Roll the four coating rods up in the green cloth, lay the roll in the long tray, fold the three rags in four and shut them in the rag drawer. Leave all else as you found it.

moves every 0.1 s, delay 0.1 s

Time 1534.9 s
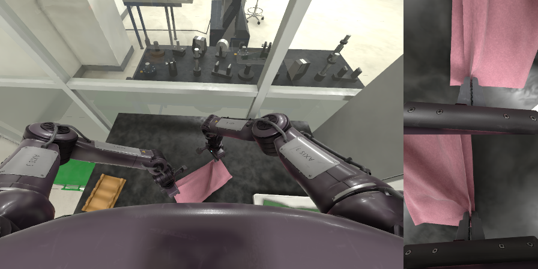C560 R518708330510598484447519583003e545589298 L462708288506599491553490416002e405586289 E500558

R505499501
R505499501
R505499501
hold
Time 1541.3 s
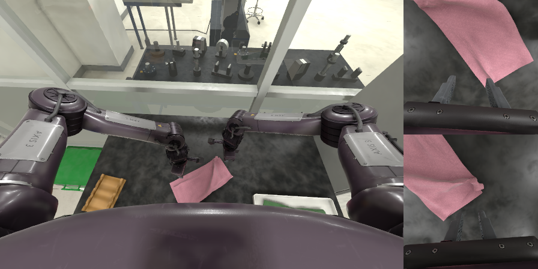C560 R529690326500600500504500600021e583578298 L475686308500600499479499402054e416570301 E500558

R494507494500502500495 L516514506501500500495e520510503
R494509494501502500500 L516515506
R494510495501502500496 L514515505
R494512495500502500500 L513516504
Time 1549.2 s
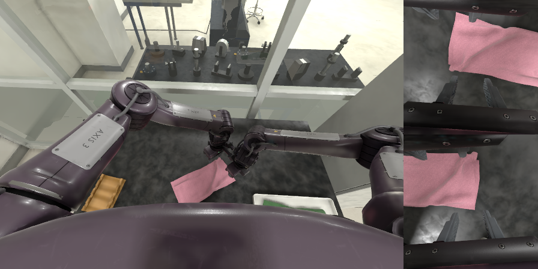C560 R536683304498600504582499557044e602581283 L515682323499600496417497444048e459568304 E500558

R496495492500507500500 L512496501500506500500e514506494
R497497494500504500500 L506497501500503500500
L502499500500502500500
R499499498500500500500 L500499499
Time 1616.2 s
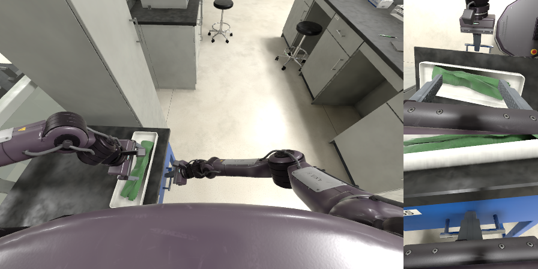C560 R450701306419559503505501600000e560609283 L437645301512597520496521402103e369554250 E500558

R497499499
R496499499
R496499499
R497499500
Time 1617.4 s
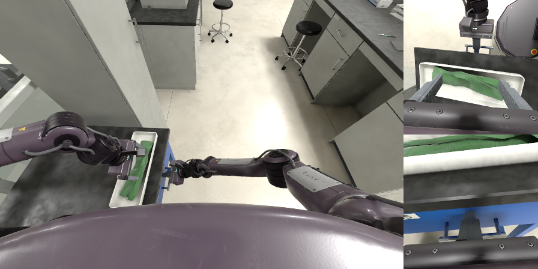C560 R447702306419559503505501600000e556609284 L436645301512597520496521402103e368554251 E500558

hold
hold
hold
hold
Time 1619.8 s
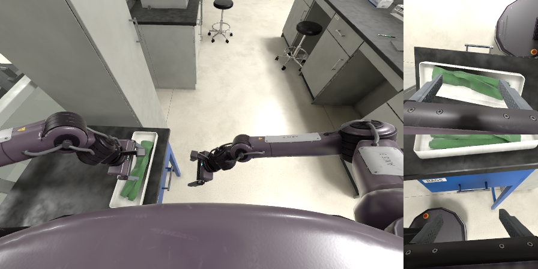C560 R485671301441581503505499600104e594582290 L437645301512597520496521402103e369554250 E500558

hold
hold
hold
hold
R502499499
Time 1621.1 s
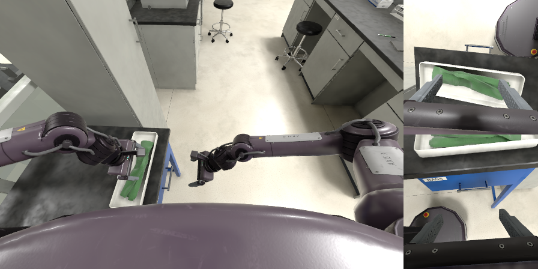C560 R486671301442582503505499600104e594582290 L437645301512597520496521402103e369554250 E500558

hold
hold
hold
hold
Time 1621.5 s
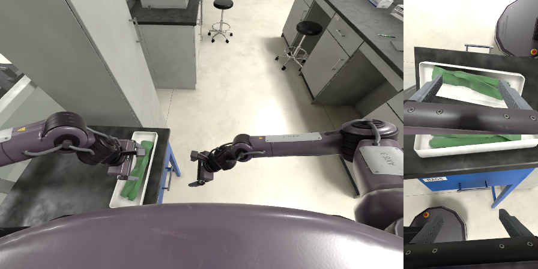C560 R486671301442582503505499600104e594582290 L437645301512597520496521402103e369554250 E500558

done
